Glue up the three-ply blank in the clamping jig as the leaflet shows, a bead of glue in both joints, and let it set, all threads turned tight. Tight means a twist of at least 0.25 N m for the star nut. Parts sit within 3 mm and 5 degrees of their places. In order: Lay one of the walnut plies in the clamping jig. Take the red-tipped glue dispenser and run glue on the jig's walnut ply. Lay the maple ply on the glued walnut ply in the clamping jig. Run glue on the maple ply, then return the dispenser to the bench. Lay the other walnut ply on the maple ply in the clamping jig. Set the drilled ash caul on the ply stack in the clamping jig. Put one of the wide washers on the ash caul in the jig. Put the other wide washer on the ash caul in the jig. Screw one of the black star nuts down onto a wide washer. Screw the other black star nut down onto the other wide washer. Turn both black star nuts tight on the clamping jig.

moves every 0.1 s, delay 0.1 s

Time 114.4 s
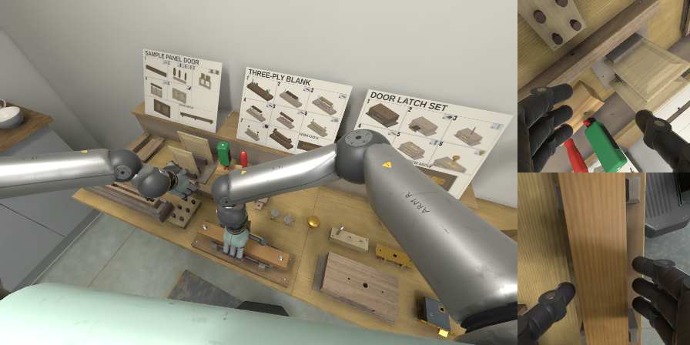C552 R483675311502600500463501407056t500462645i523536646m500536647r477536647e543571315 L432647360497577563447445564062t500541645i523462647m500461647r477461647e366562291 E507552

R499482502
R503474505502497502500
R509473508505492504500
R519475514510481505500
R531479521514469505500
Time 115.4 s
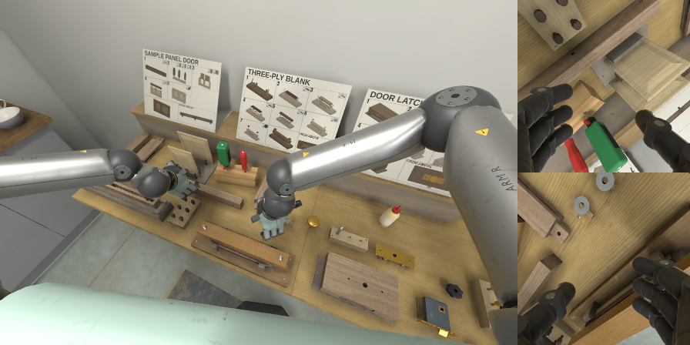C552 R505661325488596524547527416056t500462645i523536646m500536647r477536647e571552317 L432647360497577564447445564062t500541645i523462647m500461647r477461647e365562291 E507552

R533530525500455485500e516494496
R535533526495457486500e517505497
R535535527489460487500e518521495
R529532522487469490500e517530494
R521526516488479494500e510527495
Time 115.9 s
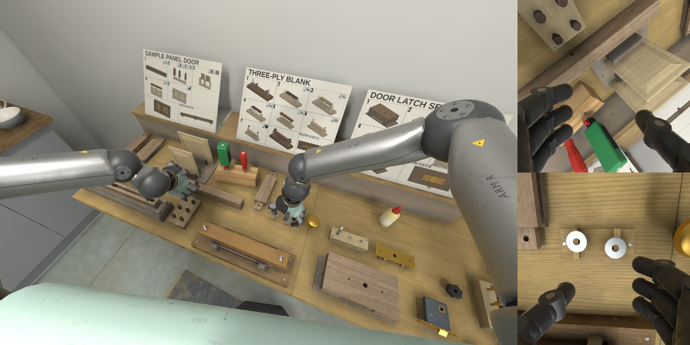C552 R524677338497599510597506475056t500462645i523536646m500536647r477536647e576556316 L432647360497577563447445564062t500541645i523462647m500461647r477461647e365562291 E507552

R512517510492489497500e508515496
R503507504497496498500e509503497
R499502501
hold
R499502502500500500500t500501500i500499500m500499500r500499500
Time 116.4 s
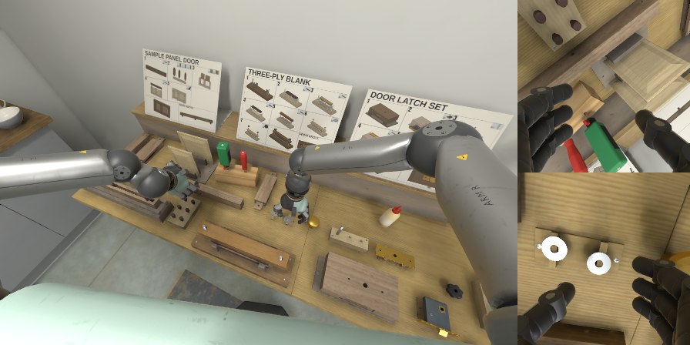C552 R528682341500600500599500490056t500462645i523536646m500536647r477536647e576565315 L432647360497577564447445564062t500541645i523462647m500461647r477461647e365562291 E507552

R499506502t500504500i500496500m500496500r500496500
R498512502t500505500i500495500m500495500r500495500
R497514502t500505500i500495500m500495500r500495500
R497514503t500501500i500499500m500499500r500499500
R497515502t500505500i500498500m500498500r500497500
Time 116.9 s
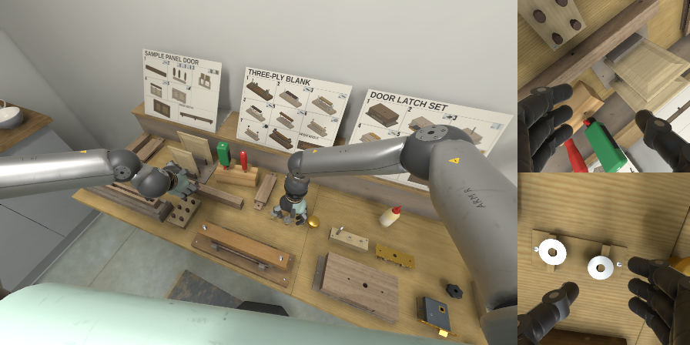C552 R527686341500600500599500490048t500466645i523532647m500532647r477532647e574568315 L432647360497577563447445564062t500541645i523462647m500461647r477461647e365562291 E507552

R498515502t500502500i500498500m500498500r500498500
R498514502t500503500
R499513502t500501500i500499500m500499500
R499509502e512505496
Re513501497
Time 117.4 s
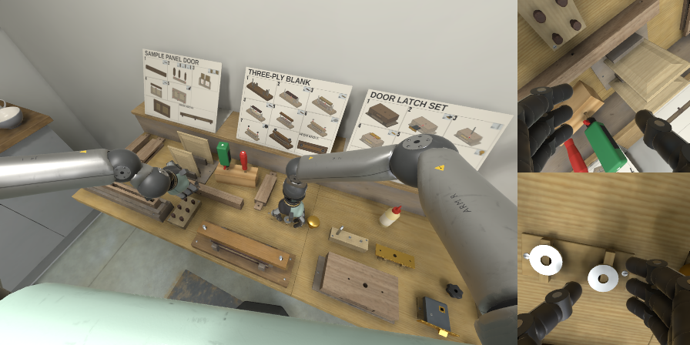C552 R527693341500600500599500490043t500469645i523530647m500530647r477530647e572573314 L432647360497577563447445564062t500541645i523462647m500461647r477461647e365562291 E507552

hold
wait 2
R500503502
R500505502
R499506501
R499506501
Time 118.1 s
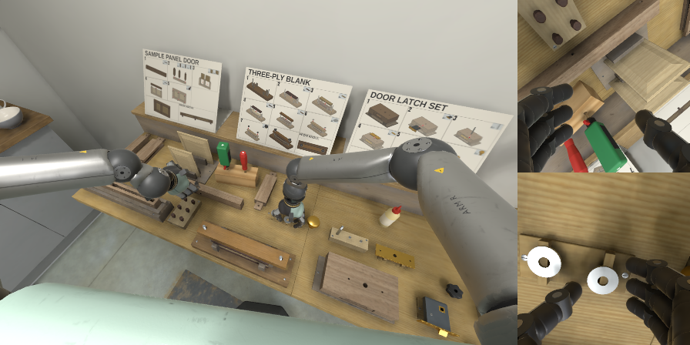C552 R527694341500600500599500489043t500469645i523530647m500530647r477530647e572574314 L432647360497577564447445564062t500541645i523462647m500461647r477461647e365562291 E507552

R499505502
R499505502499499500500
R499506501
R500506501
R499502501 L498503502
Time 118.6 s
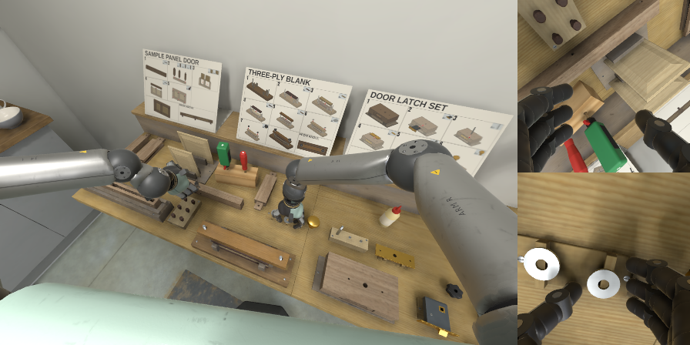C552 R527695341500600500600500490043t500469645i523530647m500530647r477530647e571575314 L432647360497577564447445564062t500541645i523462647m500461647r477461647e365562291 E507552

Rt500499500m500499500
R499502502
hold
hold
hold
R499501501t500503500i500497500m500497500r500497500
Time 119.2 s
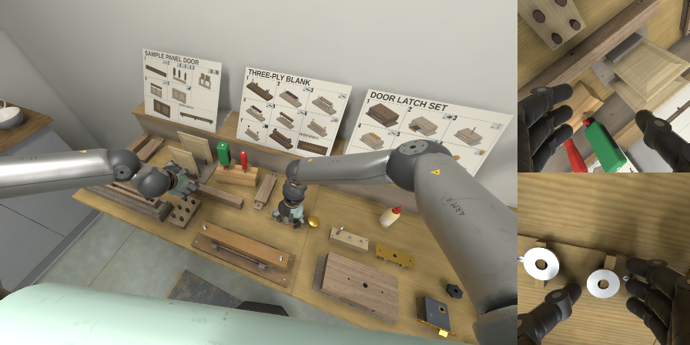C552 R527695341500600500600500490043t500469645i523530647m500529647r477530647e571575314 L431647360497577563447445564062t500541645i523462647m500461647r477461647e365562291 E507552

Rt500506500i500494500m500494500r500493500
R500501502t500509500i500491500m500491500r500490500
Rt500511500i500489500m500489500r500489500
Rt500502500i500499500m500499500r500498500
Rt500504499i500499499m500498499r500498499
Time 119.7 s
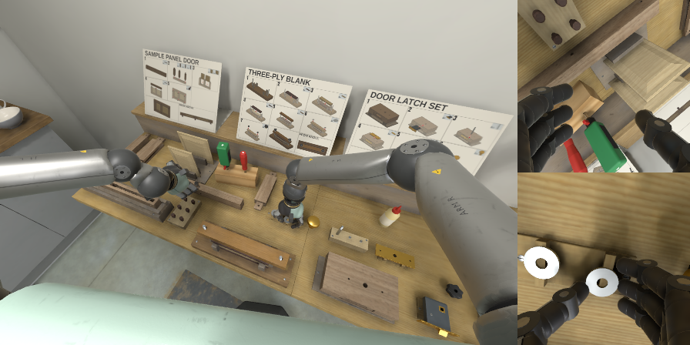C552 R527695341500600500600500490026t500477645i523520647m500521647r477519647e571575314 L431647360497577564447445564062t500541645i523462647m500461647r477461647e365562291 E507552

Rt500505498i500498499m500496499r500497499
Rt500505499
Rt500503500i500498500m500498500r500498500
hold
Rm500498500
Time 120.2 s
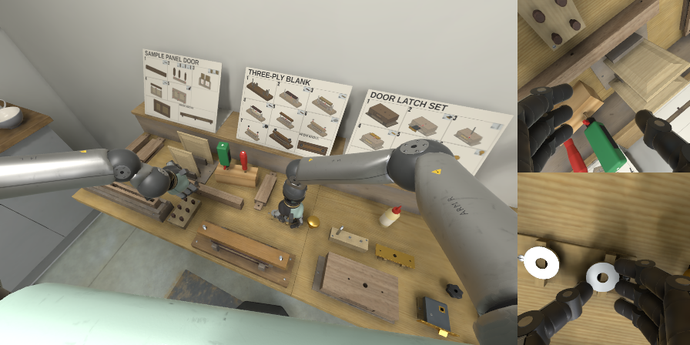C552 R527695341500600500600500490020t500480644i523519646m500518647r477516646e571575314 L431647360497577564447445564062t500541645i523462647m500461647r477461647e365562291 E507552

Rt500502499i500498500r500499500
Rt500503499
Rm500497499
Ri500498500
hold
R499502502 Lt500498500i500502500m500502500r500502500
R499500502 Lt500495500i500505500m500505500r500505500
R499496502 L500504501
R499490502 L511505500499498497500t500495500i500505500m500505500r500505500
R499484501501502500500 L525506498498496494500t500495500i500505500m500505500r500505500
R497478496503508501500 L540509497497494490500t500495500m500505500
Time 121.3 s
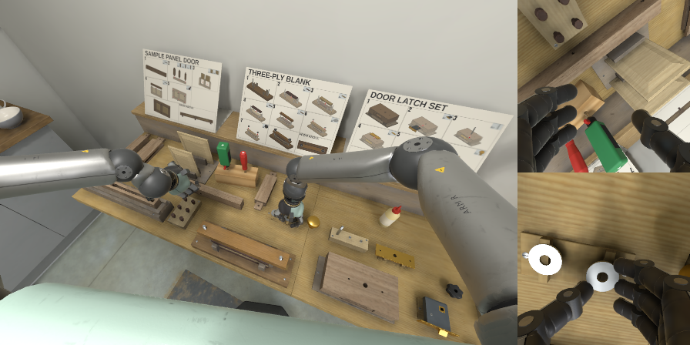C552 R527692341500600500600500490020t500480644i523519647m500518646r477516646e573573314 L434647360497577563445446564053t500537645i523466647m500466647r477466647e366562293 E507552

R495475489505517502500 L551513497496491485500t500497500i500502500m500501500r500501500
R493475482506529503500 L557516495496488480500t500492498i500505499m500504499r500504499e534515534
R491478478506538505500 L557518494497487478500t500499500i500501500m500501500r500501500e533517528
R490479478505543506500 L557522495495486478500t500499500r500501500e535522526
R491481479502544506500 L556525495493486479500i500499500e539525524
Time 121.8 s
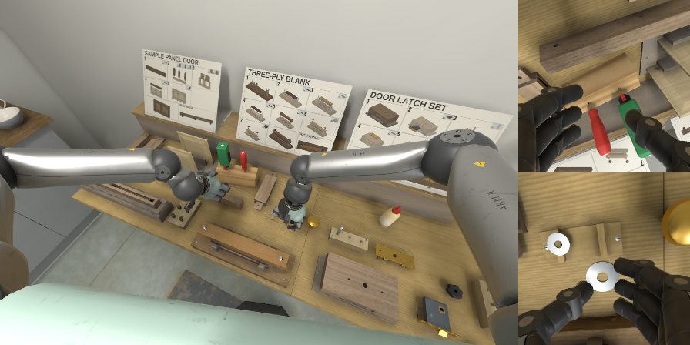C552 R524678333497599510587508451020t500480644i523519647m500518646r477516646e584569312 L462653357510580559421470554041t500530644i523472646m500471646r477471646e380570307 E507552

R491484481500545507500 L556528496489485482500
R492486483500545507500 L554531497485486486500
R492487483498545507500 L554533498481486491500
R492488482497544507500e509498497 L552534498478486497500e576521523
R492490484497542506500e503487501 L547532498476488503500e584510522
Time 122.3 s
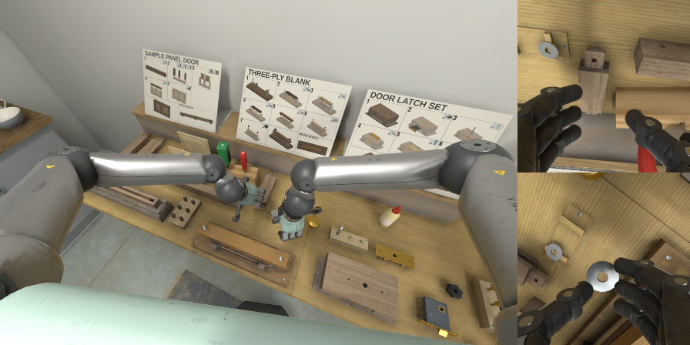C552 R520668322494599515520515403020t500480644i523519647m500518646r477516646e589572309 L493668354519588544405505531043t500531645i523471647m500470647r477470646e404585318 E507552

R493491486496538504500e500480504 L539528499475490507500e588495519
R492491485495539504500e498481504 L532523500477492509500e587486513
R491491482494542504500i500497499r500499500e496480505 L524518501481494509500e581488504
R490490481494543503500e493475506 L515512501487497507500
R489490480493542501500e490476506 L505506501494499503500
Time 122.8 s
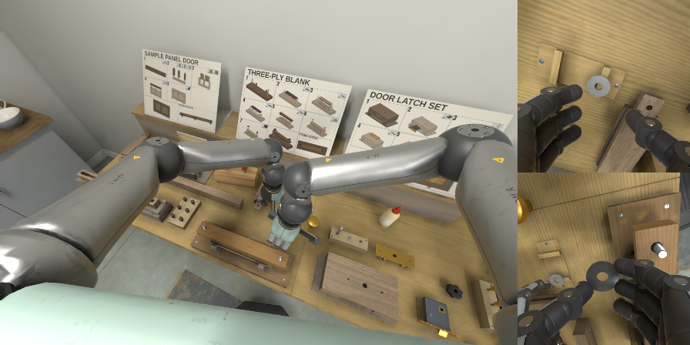C552 R516662312495599511445506417020t500480644i523519647m500518646r477516646e583564312 L513682352503600506401502511043t500531645i523471647m500470647r477470646e445585325 E507552

R489491481493537500500e489478504 L499503502
R491494484493527498500e493482503
R494497490495516498500 L499502502
R498500497497507499500
R500501502499502500500
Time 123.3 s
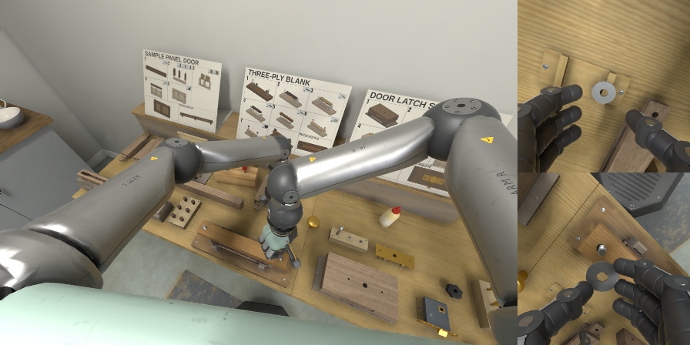C552 R513657302500600501409501459020t500480644i523518646m500518646r477515646e574556316 L515683352500600500401500510043t500531645i523471647m500470647r477470646e453585325 E507552

R500502502
hold
hold
hold
R498501501 L498503502
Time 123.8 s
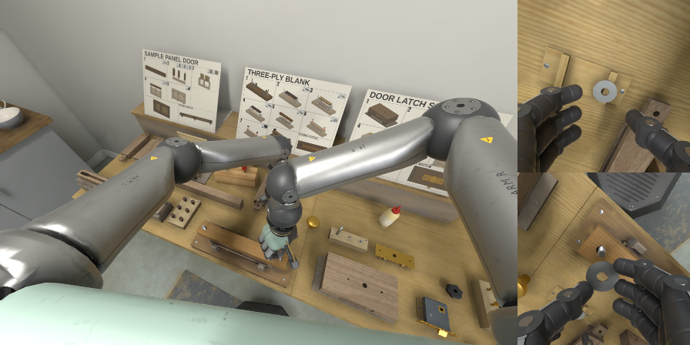C552 R512657302500600500408500461020t500480644i523518646m500518646r477515646e574556316 L514683352500600500401500511043t500531645i523471647m500470647r477470646e452585325 E507552

L498504503
hold
hold
hold
L500510500
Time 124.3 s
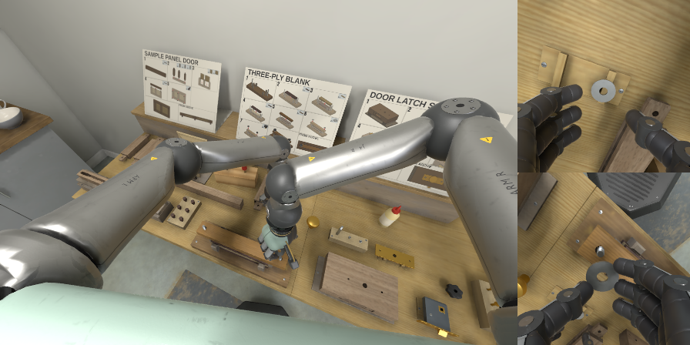C552 R512657302500600500408500461020t500480644i523518646m500518646r477515646e574556316 L514683353500600500401500511043t500531645i523471647m500470647r477470646e452585325 E507552

L500519499499499500500
L501521499
L501518501
L500515500
L499512501
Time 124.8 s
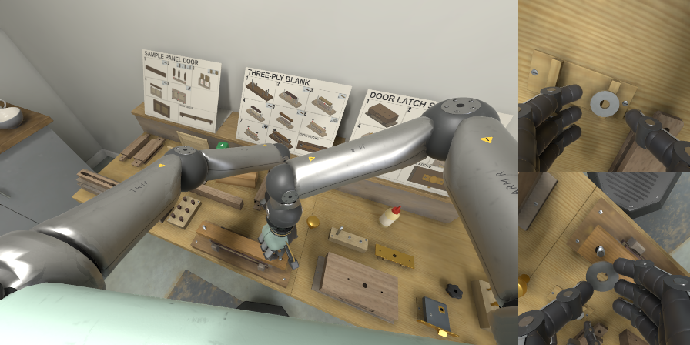C552 R512657302500600500408500461020t500480644i523518646m500518646r477515646e574556316 L514691352500600499400500510043t500531645i523471647m500470647r477470646e455589322 E507552

L499507501
hold
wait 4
L500502502
L501502502
hold
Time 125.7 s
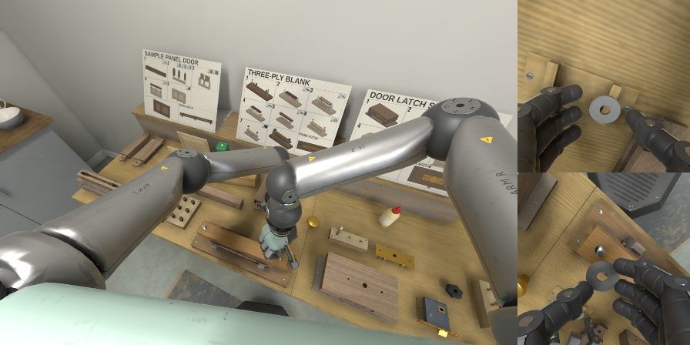C552 R512657302500600500408500461020t500480644i523518646m500518646r477515646e574556316 L514693352500600500400500510043t500531645i523471647m500470647r477470646e456590322 E507552

hold
L499502501
hold
L499503501
L499504501
L499505501
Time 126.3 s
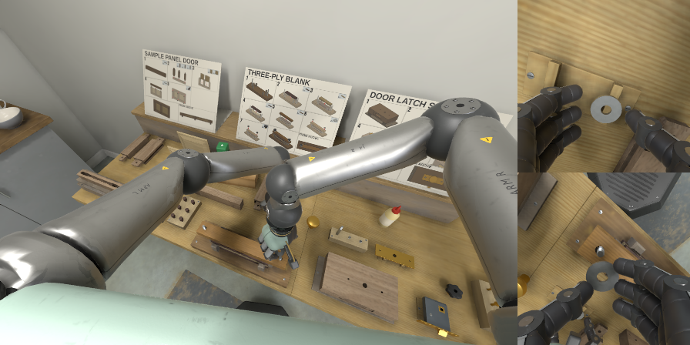C552 R512657302500600500408500461020t500480644i523518646m500518646r477515646e574556316 L515693352500600500400500510043t500531645i523471647m500470647r477470646e456590322 E507552

L499505502
L500505502
L500505501
L499504501500501500500
L499502501500500500500
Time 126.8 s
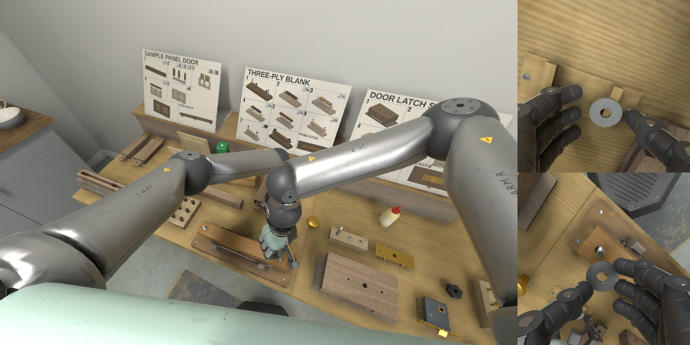C552 R512657302500600500408500461020t500480644i523518646m500518646r477515646e574556316 L515695352500600500400500510042t500531645i523471646m500471647r477470646e457591321 E507552

hold
hold
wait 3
L499501501t500498500i500502500m500502500r500502500
L499501501500501500500t500495500i500505500m500506500r500505500
L500501502t500492500i500508500m500509500r500508500
